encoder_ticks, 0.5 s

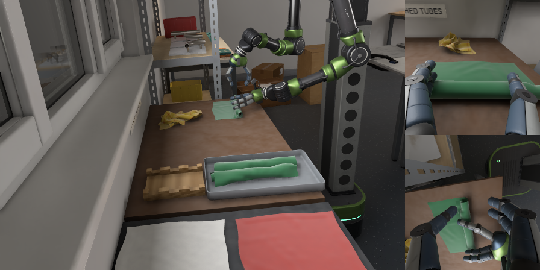R joints -37 -6 118 -25 -80 -142, 412 -27 890, 0 0 -100, -100 7 0, 56, tips 0 -37 146, 12 36 147, -12 36 147. L joints -8 -28 97 98 -35 -14, 459 118 839, 98 -5 -21, -6 -100 -8, 126, tips 0 75 145, 12 -74 146, -12 -74 146. Torso joints 656. Base. Camera 670 1746 1370, -3 -92 -39, -100 6 -7
1624,1976,3393,1758,1133,434,56,0,-37,146,12,36,147,-12,36,147,1959,1735,3149,3168,1647,1884,126,0,75,145,12,-74,146,-12,-74,146,656,0,0,2048

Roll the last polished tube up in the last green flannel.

1624,1976,3393,1758,1132,434,56,0,-37,146,12,36,147,-12,36,147,1965,1773,3123,3141,1644,1910,126,0,74,145,12,-73,147,-12,-73,147,656,0,0,2048
